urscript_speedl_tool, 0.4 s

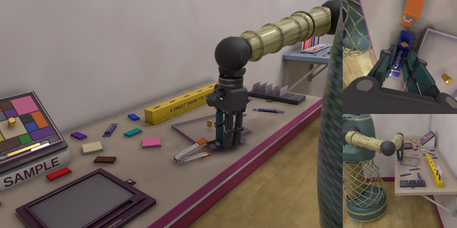R 140 356 743, -3 100 0, -42 -1 91, 26. Base. Camera 388, -2 35 94, 100 5 0

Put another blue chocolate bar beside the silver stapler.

speedl(in_tool([0.061, -0.017, 0.024, 0.00, 0.05, -0.02]), a=5)
rq_move(200)
set_base([0.000, 0.000, 0.000])
